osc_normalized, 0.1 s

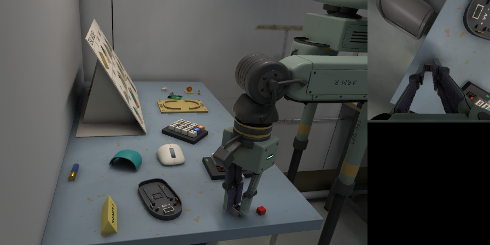R 550 398 27, 0 0 -100, 58 -81 0, 16. Base. Camera 743 843 396, -15 -90 -41, -99 13 7

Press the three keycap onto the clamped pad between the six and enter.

[-0.003, -0.010, 0.059, 0.028, -0.021, 0.000, 0.87, 0.000, 0.000, 0.000]
